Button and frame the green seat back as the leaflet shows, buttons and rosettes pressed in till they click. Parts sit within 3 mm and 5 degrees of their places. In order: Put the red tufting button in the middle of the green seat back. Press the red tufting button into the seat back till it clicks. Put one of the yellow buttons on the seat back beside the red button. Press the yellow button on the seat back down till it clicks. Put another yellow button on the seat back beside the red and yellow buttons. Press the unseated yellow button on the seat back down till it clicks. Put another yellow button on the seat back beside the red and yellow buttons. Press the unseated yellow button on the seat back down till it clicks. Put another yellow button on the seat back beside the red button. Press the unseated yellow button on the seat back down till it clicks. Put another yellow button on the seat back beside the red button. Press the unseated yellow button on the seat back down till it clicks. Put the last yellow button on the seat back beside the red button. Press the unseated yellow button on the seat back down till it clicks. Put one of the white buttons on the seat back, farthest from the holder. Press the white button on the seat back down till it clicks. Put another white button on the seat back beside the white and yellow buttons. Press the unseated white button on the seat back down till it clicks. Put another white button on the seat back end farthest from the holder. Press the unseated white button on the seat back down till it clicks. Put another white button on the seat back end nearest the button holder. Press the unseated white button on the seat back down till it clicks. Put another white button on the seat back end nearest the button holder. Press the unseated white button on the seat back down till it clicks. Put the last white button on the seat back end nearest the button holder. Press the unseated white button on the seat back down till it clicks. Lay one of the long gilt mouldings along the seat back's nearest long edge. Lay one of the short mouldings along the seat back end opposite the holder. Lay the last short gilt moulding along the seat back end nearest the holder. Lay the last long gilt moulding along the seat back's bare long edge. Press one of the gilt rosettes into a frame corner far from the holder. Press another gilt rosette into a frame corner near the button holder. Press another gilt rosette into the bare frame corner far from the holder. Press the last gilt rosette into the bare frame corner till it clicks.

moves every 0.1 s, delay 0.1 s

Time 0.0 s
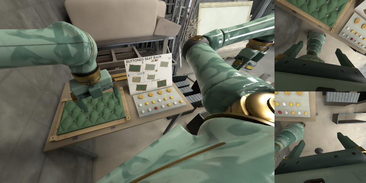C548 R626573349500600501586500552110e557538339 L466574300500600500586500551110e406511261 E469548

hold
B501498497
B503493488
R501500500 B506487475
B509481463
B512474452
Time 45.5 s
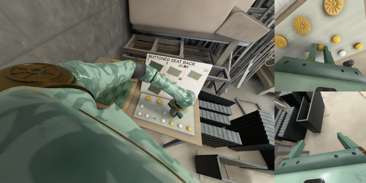C554 R601706155571567521509521403110e540600149 L561648308500600500548500413024e498566331 E543554

L480461506
L465471511
L454486514
L448496516
L447499516
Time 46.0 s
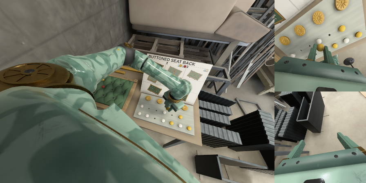C554 R601706155571567522509521403110e540600149 L547633312501600500548500413024e484556343 E543554

L447500516
L447501516
L447501516
L447500516
L447500516
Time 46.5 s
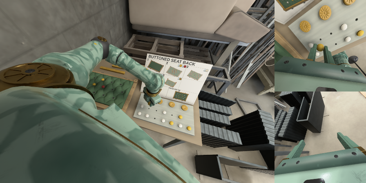C554 R601706155571567522509521403110e540600149 L518633321501600500548499413024e455553349 E543554

L448500516
L448500516
L448500515
L448500516
L449500516
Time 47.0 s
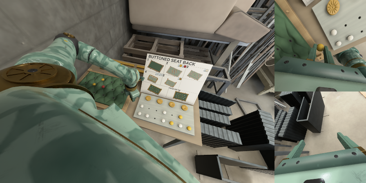C554 R601706155571567522509521403110e540600149 L490633330501600500548499413024e425547343 E543554

L449500516
L448500516500500501500
L448500516
L449500516
L447500516e472486471
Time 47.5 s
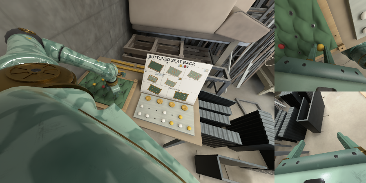C554 R601706155571567522509521403110e541600149 L462633339500600500548499413024e402538329 E543554

L448499515e476488470
L449499515e481489473
L449500516e485489477
L449500516e489492481
L452499515e492494485
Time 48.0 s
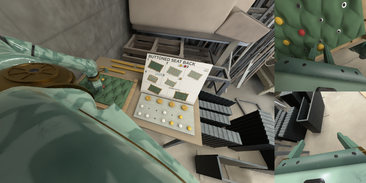C554 R601706155571567521509521403110e540600149 L433633348500600500549499413024e390530314 E543554

L462499512e495497490
L474500507e497499494
L487500504e499500498
Le500500500
hold
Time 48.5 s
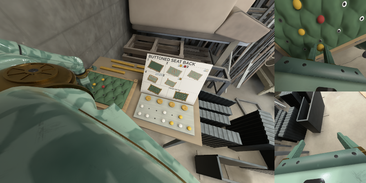C554 R601706155571567521509521403110e540600149 L415633354500600500549500413024e387529308 E543554

hold
hold
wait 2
L500510499
L501520499
L500522499
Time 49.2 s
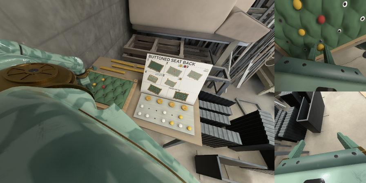C554 R601706155571567522509521403110e540600149 L415635354500600500549500413024e388529309 E543554

L500519500
L500514500
L500509499500500500510
L500504499500500500508
hold
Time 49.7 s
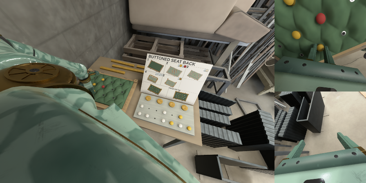C554 R601706155571567521509521403110e540600149 L415644353500600500549500413032e391532315 E543554

L500500500
L500499500
L500493500
L500488500
L500492500
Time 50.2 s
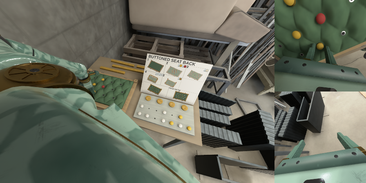C554 R601706155571567521509521403110e540600149 L415642353500600500548500412032e391532315 E543554

hold
hold
L500499500500500500469
hold
hold
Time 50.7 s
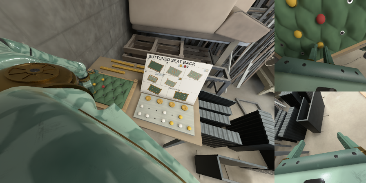C554 R601706155571567521509521403110e540600149 L415641353500600500549500413005e390531313 E543554

L500500500
L500501500
L500505500
L500509500
L500510500
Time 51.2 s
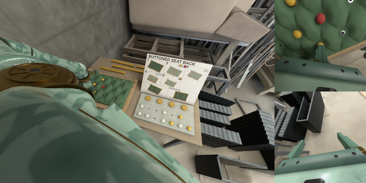C554 R601706155571567521509521403110e540600149 L415643354500600500548500412000e391532315 E543554

L500510500
L500511500
hold
hold
L500498500e496502494
L504487499499500500515
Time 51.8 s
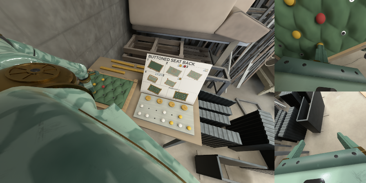C554 R601706155571567522509522403110e540600150 L415643354500600500548500413000e391532316 E543554

L518478493
L534478485500500500525
L543487481
L549496481500500500506
L550500480
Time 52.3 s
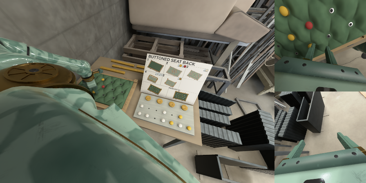C554 R601706155571567522509521403110e540600149 L428635348500600500548500412034e389530313 E543554

L550500479
L550500479
L550500479
L550500479
L550500479
